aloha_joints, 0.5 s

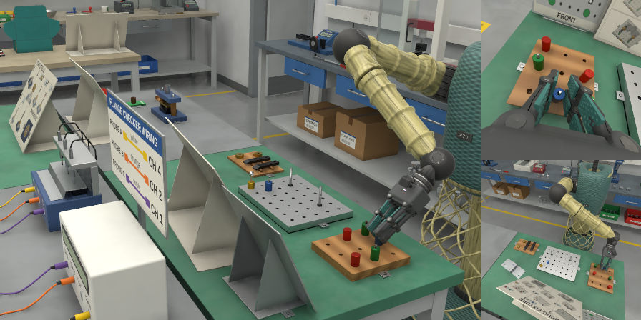R joints 112 0 61 99 57 71 115, 782 226 62, 75 -4 -66, -6 -100 -1, 20. Torso joints 569. Camera 1745 1141 753, -48 -80 -37, -86 51 1
[1.953, -0.008, 1.067, 1.724, 1.002, 1.246, 2.012, 0.18, 0.569]

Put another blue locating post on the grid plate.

[1.994, 0.012, 1.097, 1.732, 1.046, 1.252, 1.972, 0.00, 0.570]
